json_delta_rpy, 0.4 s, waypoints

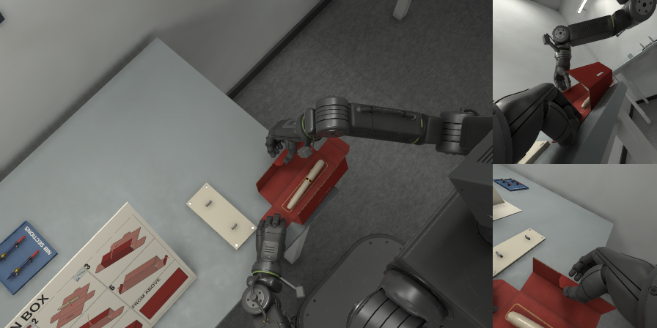R 451 5 75, -20 33 -92, 98 11 -17, 19, tips 12 23 105, 18 55 106, 3 55 106, -11 55 102, -23 57 92. L 356 102 7, 33 -63 -70, -44 55 -71, 0, tips 17 -37 67, 14 -42 105, 5 -37 62, -9 -34 56, -19 -33 50. Base. Camera 162 405 1467, 23 -23 -95, -74 -68 -1

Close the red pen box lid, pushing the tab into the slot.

{"right": {"rotation": {"roll": -0.2, "pitch": 0.1, "yaw": -0.1}, "grip": 0.07, "thumb": {"thumb_x": 1.1, "thumb_y": 12.7, "thumb_z": -3.3}, "index": {"index_x": 0.0, "index_y": -6.1, "index_z": -1.5}, "middle": {"middle_x": 0.0, "middle_y": -3.1, "middle_z": -1.5}, "ring": {"ring_x": 0.0, "ring_y": -4.0, "ring_z": 0.0}, "little": {"little_x": 0.0, "little_y": -4.0, "little_z": 0.0}}, "left": {"position": {"x": -0.2, "y": -0.8, "z": -3.2}, "rotation": {"roll": 0.3, "pitch": 0.1, "yaw": 0.0}, "thumb": {"thumb_x": 0.0, "thumb_y": -0.1, "thumb_z": 0.0}, "index": {"index_x": -2.0, "index_y": -1.0, "index_z": 0.0}, "middle": {"middle_x": 0.0, "middle_y": 0.0, "middle_z": -0.1}, "ring": {"ring_x": 0.0, "ring_y": 0.0, "ring_z": 0.4}, "little": {"little_x": 0.0, "little_y": 0.0, "little_z": -0.1}}, "base": {"forward": 0.1, "left": -0.1, "turn_left": 0.0}}
